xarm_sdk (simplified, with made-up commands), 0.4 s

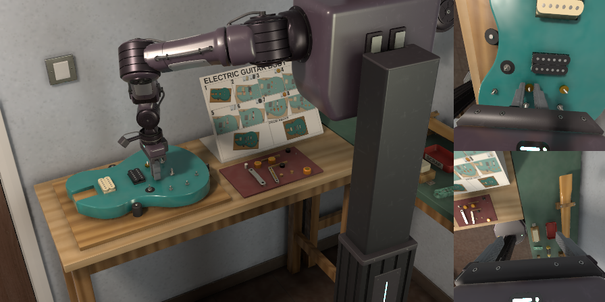R 378 -346 409, 0 0 -100, 0 -100 0, 110. L 439 429 83, 0 0 -100, 100 6 0, 17. Base. Camera -990 733 1045, 80 -30 -52, -37 -93 -3
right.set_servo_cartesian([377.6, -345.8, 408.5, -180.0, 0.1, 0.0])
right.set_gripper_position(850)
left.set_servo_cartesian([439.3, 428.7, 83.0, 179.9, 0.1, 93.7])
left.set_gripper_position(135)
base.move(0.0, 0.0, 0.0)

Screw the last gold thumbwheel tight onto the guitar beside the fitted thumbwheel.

right.set_servo_cartesian([377.4, -345.8, 408.5, -180.0, 0.0, 0.0])
left.set_servo_cartesian([439.5, 428.7, 83.1, 180.0, 0.1, 93.8])
left.set_gripper_position(251)
